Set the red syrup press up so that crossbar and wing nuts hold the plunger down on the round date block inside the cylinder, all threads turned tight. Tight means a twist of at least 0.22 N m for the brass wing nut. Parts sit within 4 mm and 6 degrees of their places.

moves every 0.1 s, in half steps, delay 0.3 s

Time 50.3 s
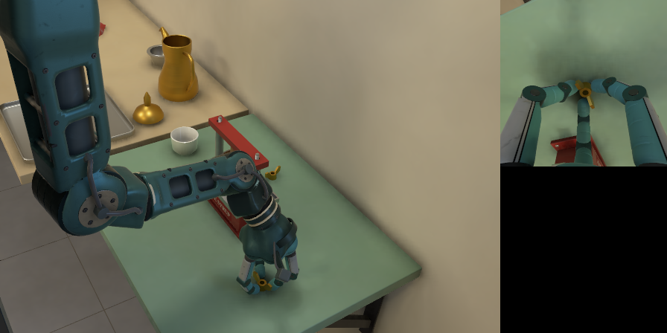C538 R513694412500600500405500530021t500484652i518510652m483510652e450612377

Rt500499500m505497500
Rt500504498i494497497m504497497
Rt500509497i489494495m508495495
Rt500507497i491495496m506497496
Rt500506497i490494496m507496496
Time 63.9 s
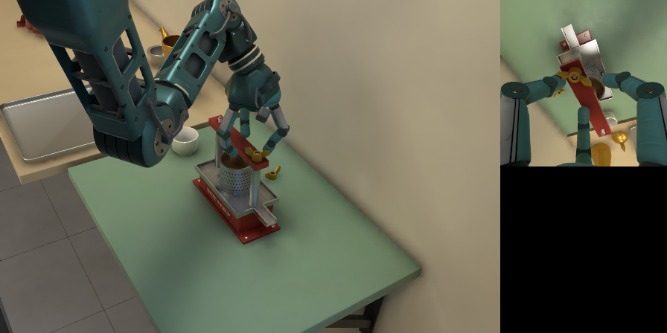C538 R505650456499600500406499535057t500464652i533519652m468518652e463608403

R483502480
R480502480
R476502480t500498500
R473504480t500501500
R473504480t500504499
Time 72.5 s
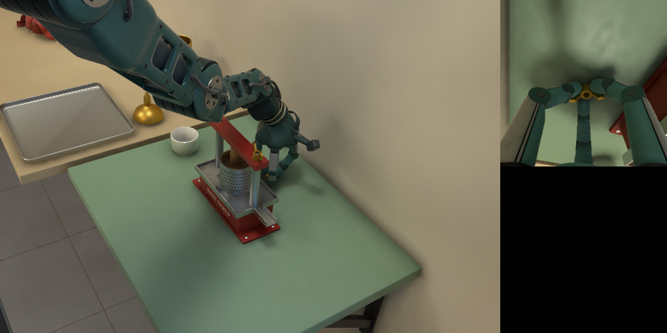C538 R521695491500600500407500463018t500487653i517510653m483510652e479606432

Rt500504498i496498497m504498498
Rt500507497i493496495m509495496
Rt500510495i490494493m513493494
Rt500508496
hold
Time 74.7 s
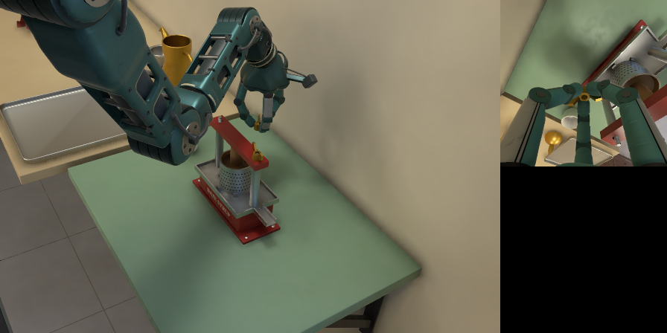C538 R510657487500600500425500434012t500489651i511506652m483510652e471618418

R438478483498480501500i490496495m514494493
R460498489498488501500i490496495m514494493
R482508496i490496495m514494493
R496510498i490496495m515494493
Ri490496495m515494493
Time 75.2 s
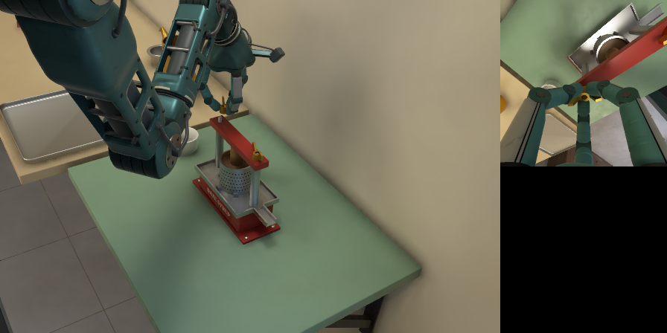C538 R492645482500600500441500420012t500489651i511506651m483510652e465621414

Ri490496495m515494493
Ri490496495m515494492
Ri490496495m515494492
R503502500i490496495m515494492
R504504502t500506497i492497496m513495494
R504504502t500504498i494498497m511496495
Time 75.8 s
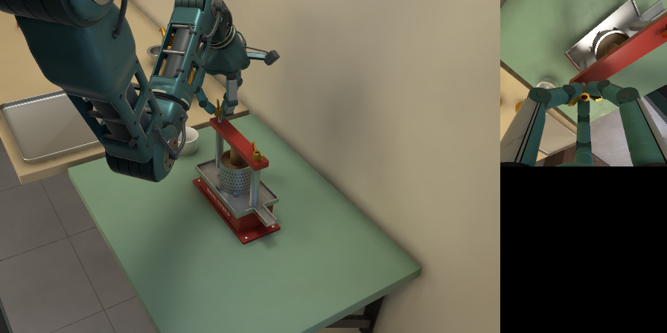C538 R491647482500600500441500419012t500489651i511506652m483510652e463622413

R504502502i494498497m511496495
R503504500i493498497m512496495
R500508500t500505498i493498497m512496495
R499510498i493498497m512496495
R499508498i493498497m512496495
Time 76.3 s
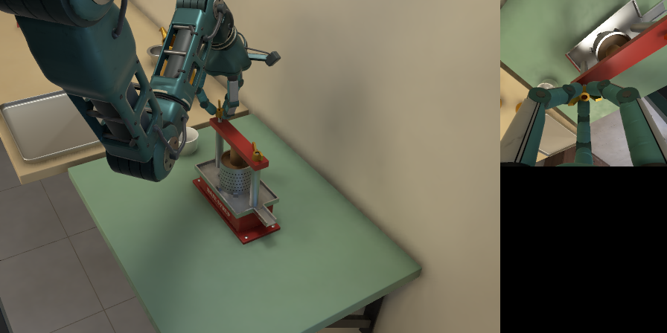C538 R492648482500600500441500419013t500489652i511507652m483510652e464622413

R499508498i492498497m512496495
R499510498t500507497i491497496m514495494
R500506500500514500500t500505498i493498497m512496495
R502502499502532499500t500505497i492498496m513496494
R502500499500544500500t500506497i491497496m514495494
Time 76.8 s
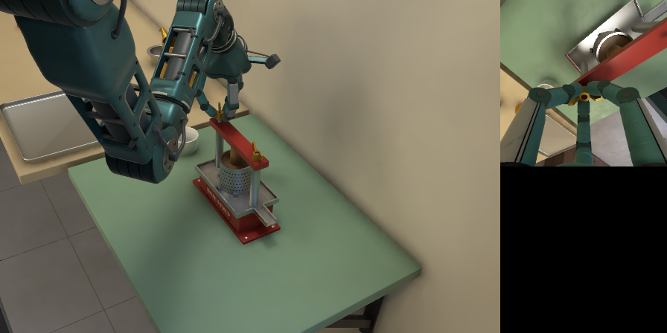C538 R492649482500600500441500419013t500489652i511507652m483510652e463622412

R502500499500548500500t500507496i490497495m515495493
R502500499500548500500t500506497i491497496m514495494
R499500498500548500500t500505498i492498497m513496495
R499500498500548500500i491497496m514496494
R500500500500548500500t500507497i490497495m515495493
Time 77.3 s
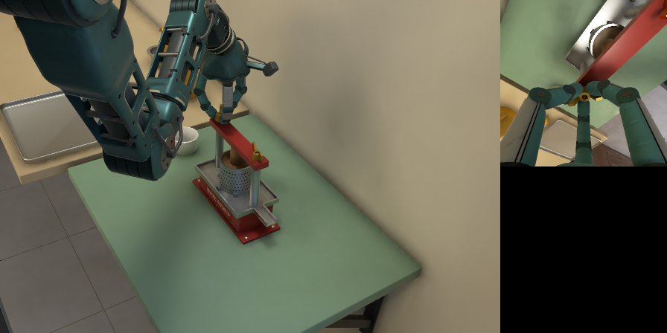C538 R492650482500600500422500438012t500490651i511507652m483510652e462622414

R500500500500546500500t500506497i491497496m514496494
R500500500500546500500i490497495m515495493
R500500500498548501500t500507496i489496494m516495492
R500500500498546501500i489496494m516495492
R500500500500532500500i489496495m516495493
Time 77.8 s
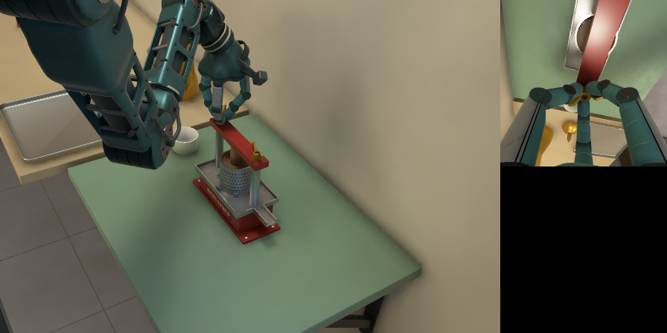C538 R492650481500600501403500475012t500490652i511507652m483510652e461620418

Ri490497495m516495493
Ri490497496m516495493
Ri489496495m516495493
Rt500506497i490497495m514496494
R501500502500504500500t500502499i496499498m506498498
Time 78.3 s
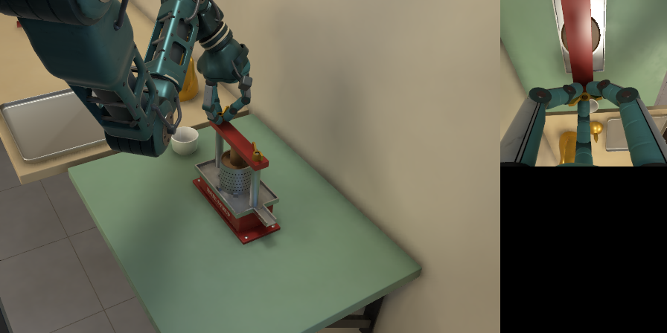C538 R491650481500600501400500506012t500490651i511507652m483510652e461618422

R501500502500508500500t500499500i501500500m499500500
R500500500500508500500t500499500
Rt500498500i501501500m499501500
Rt500498500i502501500m498501500
Rt500495500i505503500m496502500
R498498501t500487501i511507500m491505500
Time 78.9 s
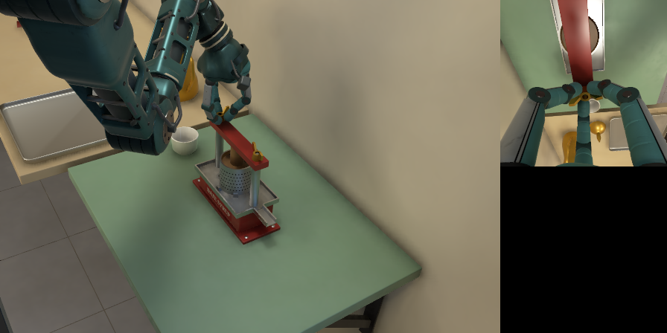C538 R492650481500600501400500510015t500488652i513507652m482511652e462617422

R498496504t500482501i518510500m487507500
R499494508498500501500t500481501i522513499m485508500
R503490510t500487500i520511498m491505500
R502490516i506503500m496502500
R498496521i498499501m501499500
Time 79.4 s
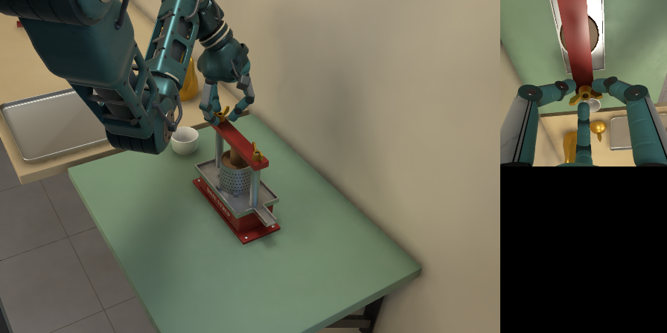C538 R491650481500600501401500510037t500476653i522513652m474515652e462617423

R496498532i494497501m502499500
R498500538m502499500
R506500542i495497500
R516500543i491495499
R532500534i488493499
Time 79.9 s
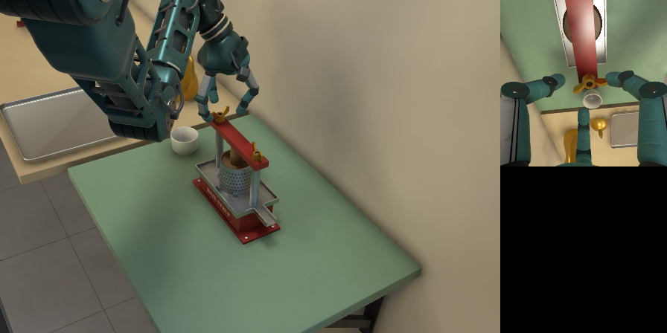C538 R491648486499600499401499510063t500463653i537521653m466520652e462614427

R545500521i484491498
R552502500i484491497
R545500484i489494497
R530500466
R512500459
